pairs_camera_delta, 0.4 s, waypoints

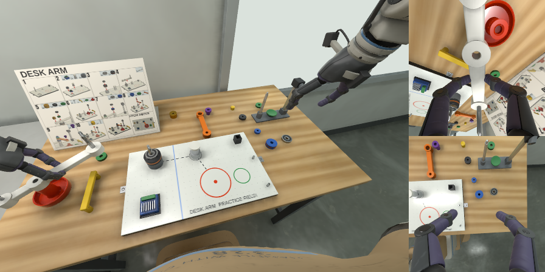R 273 -86 398, -4 41 91, 99 -11 10, 74, tips 0 -46 146, 0 45 147. L -413 93 424, 18 48 86, -74 -51 44, 21, tips 0 21 145, 0 -17 145. Base. Head -13 49. Camera 1322, 0 -66 -75

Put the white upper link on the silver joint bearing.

R: position x=+0 y=+0 z=+0 grip=+1 thumb thumb_x=+0 thumb_y=+0 thumb_z=+0 index index_x=+0 index_y=+0 index_z=+0 | L: position x=+128 y=-50 z=-16 rotation rx=-0.1 ry=+9.8 rz=+11.4 grip=-15 thumb thumb_x=+0 thumb_y=-28 thumb_z=-13 index index_x=+0 index_y=+40 index_z=-24 | base forward=+0 left=+0 turn_left=-0.1
